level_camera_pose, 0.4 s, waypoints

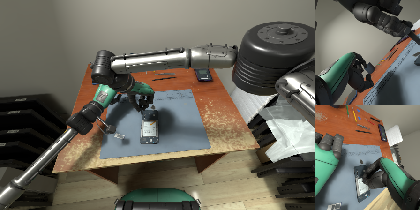R -65 408 297, 1 97 -25, 68 18 71, 0, tips 15 36 125, 21 47 122, 4 52 123, -9 33 67, -19 34 62. L -161 436 407, 24 63 74, -37 76 -53, 11, tips 17 -29 106, 18 -65 108, 7 -44 74, -10 -40 66, -21 -39 60. Base. Head 0 44. Camera 1258, 0 80 60, 100 0 0
R484602324501597475568518571000t500500500i500500500m500500500r500500500l500500500 L460609352524563574463576447011t500500500i500500500m500500500r500500500l500500500 B500500500 E500500

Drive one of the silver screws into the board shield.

R483602323521597486484517597000t499505499i500499499m500498500r500499501l501500500 Lt500501500
